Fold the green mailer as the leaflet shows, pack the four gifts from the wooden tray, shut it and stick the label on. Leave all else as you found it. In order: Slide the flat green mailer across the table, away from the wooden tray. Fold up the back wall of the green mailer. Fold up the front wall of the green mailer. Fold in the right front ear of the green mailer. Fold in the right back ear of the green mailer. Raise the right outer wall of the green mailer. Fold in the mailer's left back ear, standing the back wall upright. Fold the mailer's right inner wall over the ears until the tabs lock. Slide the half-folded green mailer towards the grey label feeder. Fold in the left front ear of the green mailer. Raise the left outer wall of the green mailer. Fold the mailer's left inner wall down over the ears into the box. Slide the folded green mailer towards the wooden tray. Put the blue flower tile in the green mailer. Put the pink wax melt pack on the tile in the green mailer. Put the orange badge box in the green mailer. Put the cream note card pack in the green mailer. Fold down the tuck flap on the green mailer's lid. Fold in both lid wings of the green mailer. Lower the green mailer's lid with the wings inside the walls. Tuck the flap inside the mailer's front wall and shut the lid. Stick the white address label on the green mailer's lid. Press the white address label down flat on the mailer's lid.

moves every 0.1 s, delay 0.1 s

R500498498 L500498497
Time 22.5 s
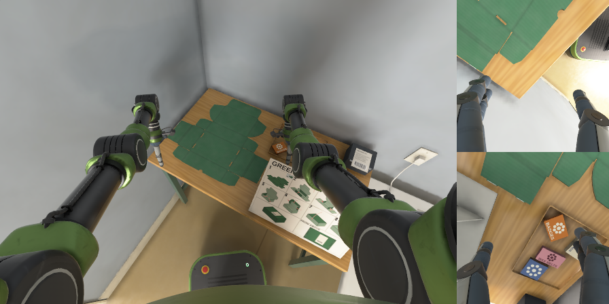C559 R565713383500600500489500599126t500425646i512574647m488574647e557627319 L422707377500600500511500401126t500575645i512426647m488426647e432615316

R500496498e500493504 L500495497e500493503
R500489498e500486504 L500488497e500487502
R500480498e500479503 L501479496e500485498
R500472498e500474502 L501471496e501481497
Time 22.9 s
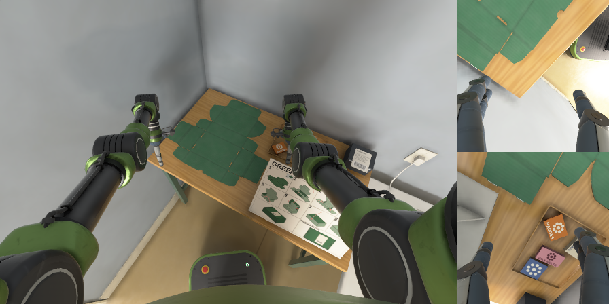C559 R565712383500600500489500599126t500425646i512574647m488574647e557628319 L422707377500600500511500401126t500575645i512426647m488426647e432615317

R500470497e500472502 L501469496e501478497
R500474497e500468505 L500473495e500468504
R500482498e500473506 L500482496e499468508
Re500482506 Le499477508
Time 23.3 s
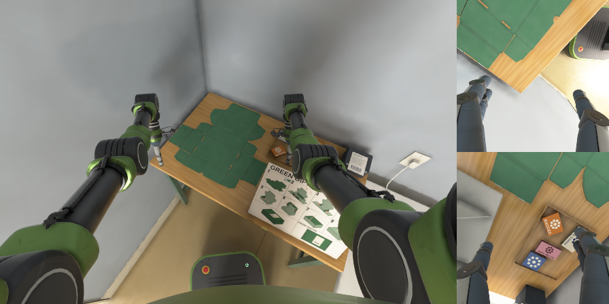C559 R565712383500600500489500599126t500425646i512574647m488574647e557629319 L422706377500600500511500401126t500575645i512426647m488426647e432618315

hold
hold
hold
hold
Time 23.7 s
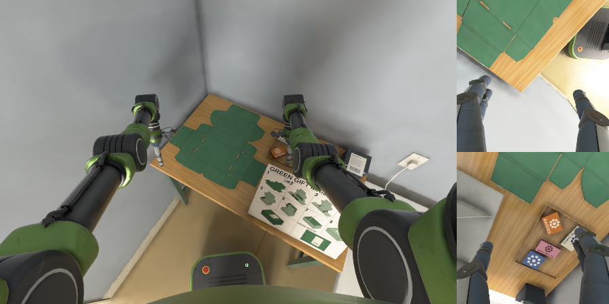C559 R565712383500600500489500599126t500425646i512574647m488574647e558627319 L422707377500600500511500401126t500575645i512426647m488426647e432615316

R499499497501500500500t500501500i500499500m500499500 L500498497501500500500t500499500i500501500m500501500
R494501499504500500500t500509500i500491500m500491500 L499501498506500501500t500491500i500509500m500509500
R490503501508499500500t500512500i500488500m500488500 L498504499511499501500t500488500i500512500m500512500
R483504503513499500500t500511500i500489500m500489500 L497507498516499502500t500489500i500511500m500511500
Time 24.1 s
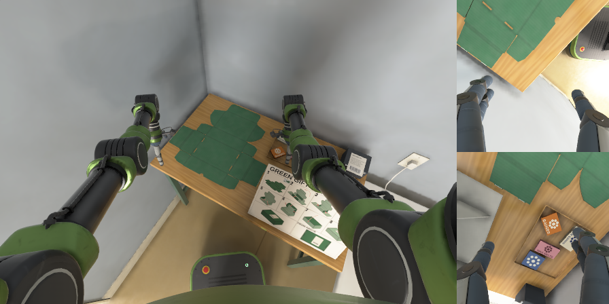C559 R564713383500600502489498599121t500430646i512568647m488568647e557628318 L422708378499600503511503401122t500570646i512431647m488431647e432617315

R478502504518499501500t500510499i500490499m500490499 L496508500519499502500t500489500i500511500m500511500
R470502506520500502500t500511500i500489500m500489500 L496510501521499503500t500489500i500511500m500511500
R462503509519501503500t500511500i500489500m500489500 L496510502521498503500t500489500i500511500m500511500
R457506512519501503500t500512500i500488500m500488500 L496511503521498503500t500489500i500511500m500511500
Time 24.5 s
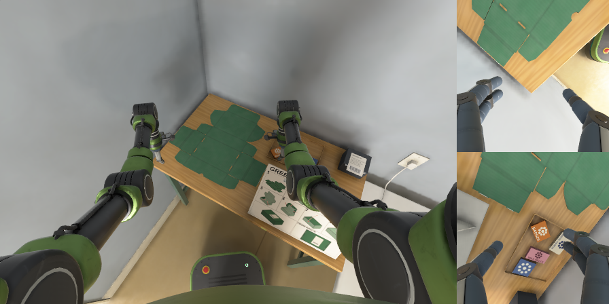C559 R556714386499598521489479597094t500444646i512554647m488554647e554637307 L421711379497597524512524404094t500556646i512445647m488445647e434633300

R456508513520501503500t500503500i500497500m500497500 L496511504521498503500t500498500i500502500m500502500
R457508513522500503500t500515500i500489500m500489500 L496512504522499503500t500486500i500510500m500510500
R457508512523500503500t500501500i500499500m500499500 L496512504522499503500t500496500i500504500m500504500
R458507511524500503500t500514498i500489499m500489499 L496511503522499503500t500488499i500510500m500510500
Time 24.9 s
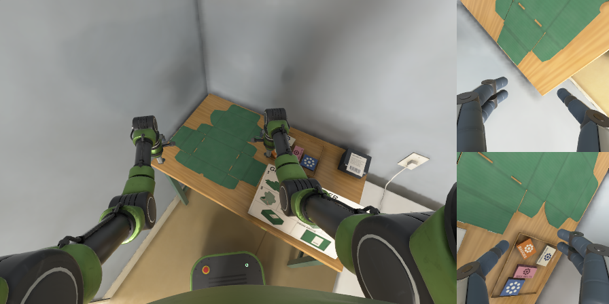C559 R541717391496590543491456590072t500456646i512545647m488545647e550643299 L419715381493588547512547413074t500545646i512454647m488454647e435642287

R459508511524500503500t500497500i500501500m500501500 L496511503521498503500t500502500i500500499m500500499
R459508512524500503500 L497512503521498503500t500503500i500499500m500499500
R458508513524500503500 L497512504522499503500
R465507510520500502500 L498510503518499502500
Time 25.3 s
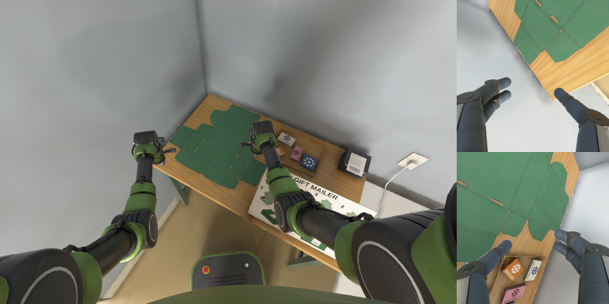C559 R529719396494577564492436577068t500457646i512542647m488542647e546647290 L418718384489576564512565425069t500543646i512457647m488457647e437648277

R479504505 L498505502
R491501501506500501500
L500500500502500500500
hold
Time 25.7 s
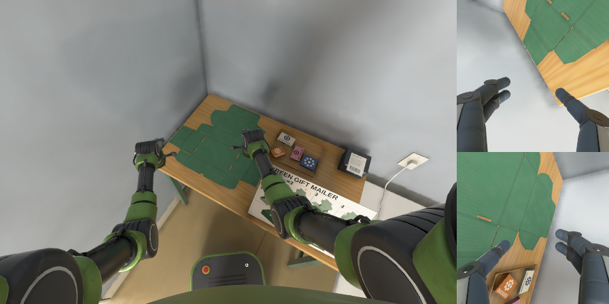C559 R520721399493564576494423564073t500454646i512544647m488544647e544649287 L417721385487564575511576436073t500545646i512456647m488456647e438650271

hold
R501499499
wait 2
L501498498
R501499499
L501498498
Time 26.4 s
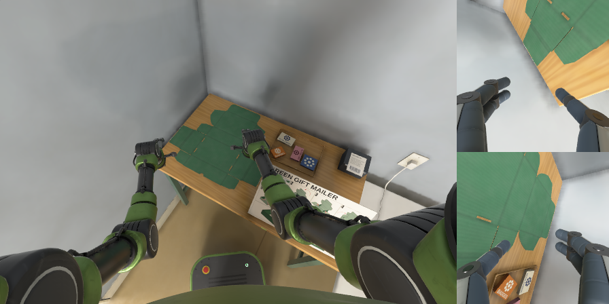C559 R520721399492564576494423564073t500454646i512544647m488544647e544649286 L417721385487564576511577437073t500546646i512456647m488456647e438650271

hold
hold
hold
B502505495
B505513486
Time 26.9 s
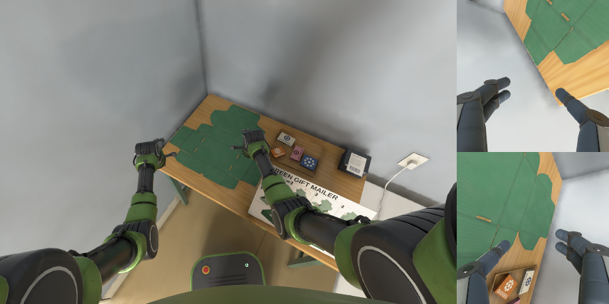C559 R520721399492564576494423564073t500454646i512544647m488544647e544649286 L417720385487564576511577437073t500546646i512456647m488456647e438651270

B509524476
B512533467
B515541459
L496500500500500500500 B519547451
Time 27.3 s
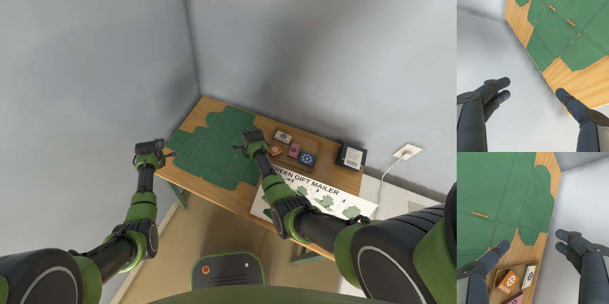C559 R519721399492564576494423564073t500454646i512544647m488544647e544649287 L416720385487564576511577437073t500546646i512456647m488456647e437650270

R499499499 B522553445
B524558440
B524561437
L500500499 B525562435
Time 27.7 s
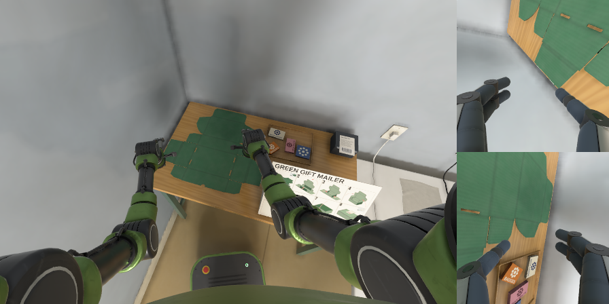C559 R520721399492564576494423564073t500454646i512544647m488544647e546649288 L417720385487564576511577437073t500546646i512456647m488456647e440650269

B526562435
B526561436
B524558439
B522553444
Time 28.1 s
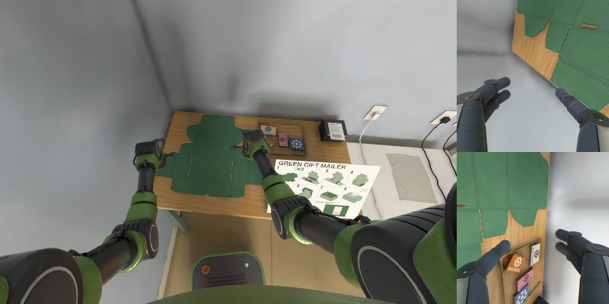C559 R520720399492564576494423564073t500454646i512544647m488544647e547649287 L418720385487564576511577437073t500546646i512456647m488456647e441651269

B519548450
B516542456
B513534464
B510525474
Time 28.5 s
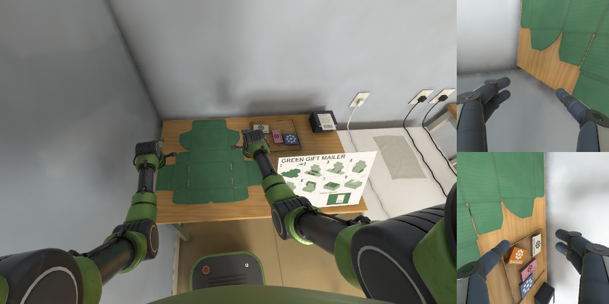C559 R521721399492564576494423564073t500454646i512544647m488544647e547649286 L418721384487564576511577437073t500546646i512456647m488456647e440651269

B506515484
B502506493
hold
hold
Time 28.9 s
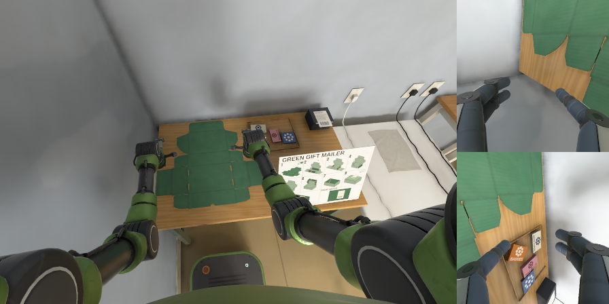C559 R521721399492564576494423564073t500454646i512544647m488544647e546649286 L418721384487564576511577437073t500546646i512456647m488456647e439651270

hold
hold
hold
R500512499 L500513501
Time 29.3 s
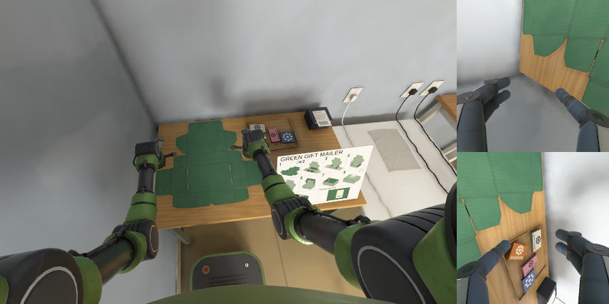C559 R520721399492564576494423564073t500454646i512544647m488544647e544649287 L417720385487564576511577437073t500546646i512456647m488456647e437651271

R502525499 L502525502
R504535498500501500500 L505535502500501500500
R505537499 L505537502
R505537498 L505538502
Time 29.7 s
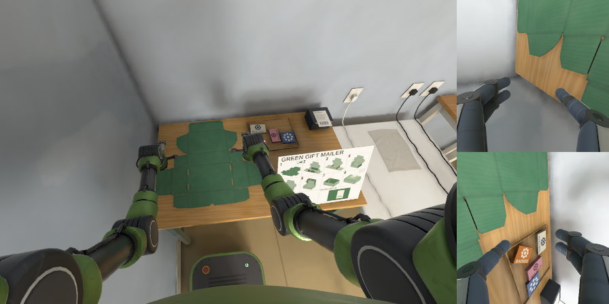C559 R521727399493564576494423564073t500454646i512544647m488544647e544648289 L418727385487564576511577437073t500546646i512456647m488456647e438649274

R504536498500501500500 L504536503500501500500
R502528498 L503528501
R501517498 L502518499
R501507498 L501508498
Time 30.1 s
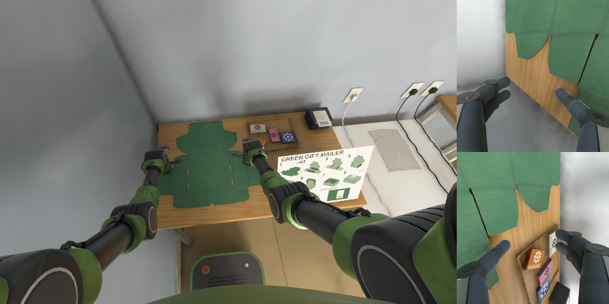C559 R522740399493564577495423564073t500454646i512544647m488544647e542644296 L419740386488564576510577437073t500546646i512456647m488456647e436646282

hold
hold
L500499499
R500499499
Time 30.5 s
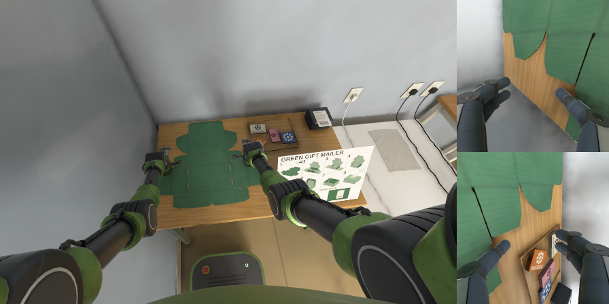C559 R522742398494564576495423564073t500454646i512544647m488544647e542643298 L419742386488564576510577437073t500546646i512456647m488456647e436645283

hold
hold
R500500499
R500501499 L501499498
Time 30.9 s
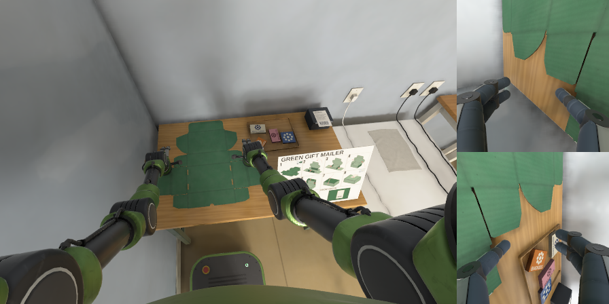C559 R522742399494564576495423564073t500454646i512544647m488544647e542643298 L419742386488564576510577437073t500546646i512456647m488456647e436645284

R499501499 L502500498
R499501498 L503500497
R498502496 L504500497
R497502495 L505500496
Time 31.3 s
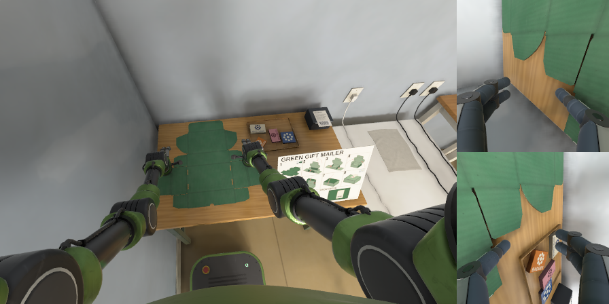C559 R521743399494564576495423564073t500454646i512544647m488544647e541642299 L420742386488564576510577437073t500546646i512456647m488456647e436645284

R496502493 L505501495
R496502493 L506501494
R497502489 L506500491
R500501484 L506500486
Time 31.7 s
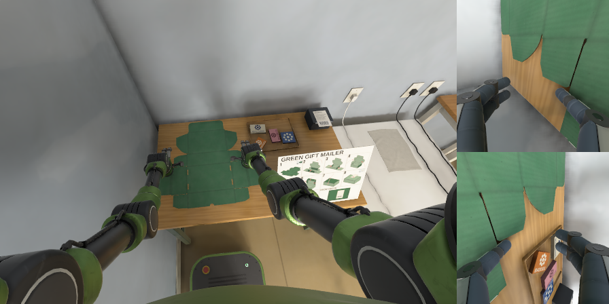C559 R520744397494564576495423564071t500456646i512544647m488544647e541643298 L421743385488564576510577437073t500546646i512456647m488456647e437645283

R502501478t500497499 L505500480500501500500
R503501473 L504501475
R504501469t500495499 L503501471
R504501466500501500500 L503501468
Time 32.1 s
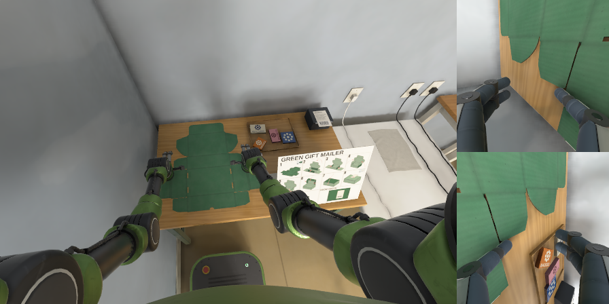C559 R520744390494564576495423564070t500458645i512544647m488544647e542647290 L423743379489564576509577436071t500544646i512456647m488456647e438649275

R505501463t500494500 L504501466
R505502461 L504501464t500503499
R505502460t500494500 L504501462500501500500t500504499
R505502459t500493500 L504501461
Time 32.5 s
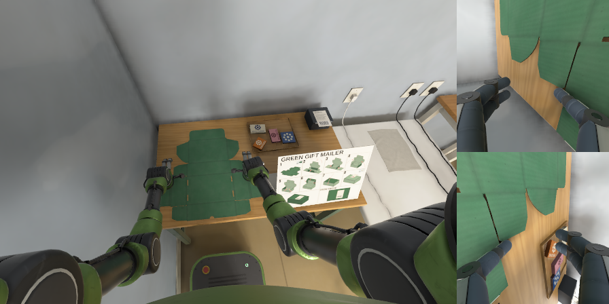C559 R522744379494564576495423564070t500457645i512544647m488544647e546652277 L424743368489564576509577436070t500543645i512456647m488456647e440653263

R505502458 L504502461t500505500
R505502458500501500500t500492501 L504502461t500505500
R505502459 L504502462t500506500
R505502460t500491500 L504502463
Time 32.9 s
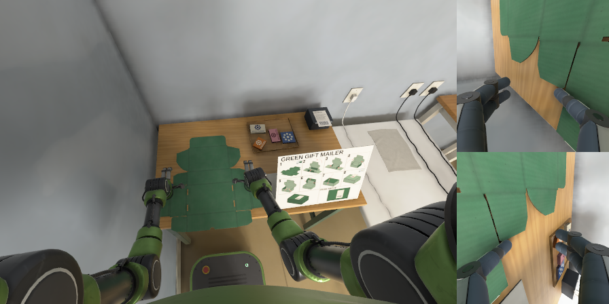C559 R523744368494564576496423564070t500457645i512544647m488544647e549655264 L425743358490564576509577436070t500543645i512456647m488456647e442655250

R505503462 L504502465t500507500
R505503465t500490500 L504502467500501500500
R504502468t500489500 L504502470t500508500
R503502472500501500500 L503502473
